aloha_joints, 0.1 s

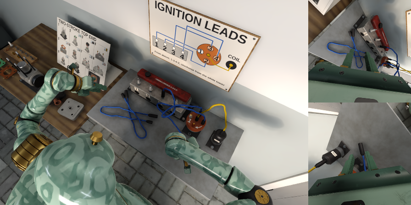R joints 90 34 -94 124 102 -128 79, 455 -157 90, 37 -26 -89, -75 49 -45, 34. L joints 15 54 20 137 -146 114 32, 436 334 207, 58 -28 -77, 39 -74 56, 34. Torso joints 270. Base. Camera 160 -168 948, 41 29 -86, 56 -83 -1
[0.269, 0.946, 0.356, 2.386, -2.541, 1.988, 0.551, 0.31, 1.577, 0.592, -1.641, 2.170, 1.777, -2.239, 1.374, 0.31, 0.270, 0.000, 0.000, 0.000]

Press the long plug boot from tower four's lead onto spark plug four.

[0.268, 0.945, 0.357, 2.387, -2.541, 1.988, 0.551, 0.31, 1.576, 0.593, -1.640, 2.169, 1.777, -2.238, 1.372, 0.31, 0.270, 0.000, 0.000, 0.000]
